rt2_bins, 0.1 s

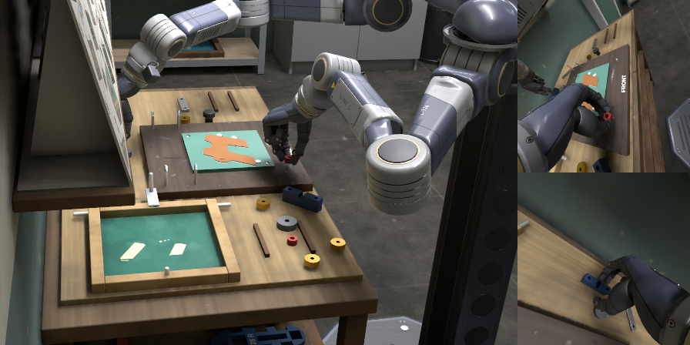R 686 -93 64, -1 0 -100, 100 -6 -1, 35, tips 15 22 124, 23 72 125, 6 72 125, -10 40 66, -21 39 60. L 341 8 62, 0 0 -100, -50 87 0, 11, tips 15 -32 124, 24 -58 126, 6 -57 125, -10 -41 60, -21 -40 54. Base. Camera 733 1335 727, -22 -86 -46, -97 22 5

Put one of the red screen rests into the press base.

0 132 128 126 128 128 128 174 128 133 127 128 126 127 127 126 127 128 128 127 128 129 126 128 128 128 128 128 128 255 128 128 128 128 128 128 128 128 128 128 128 128 128 128 128 128 128 128
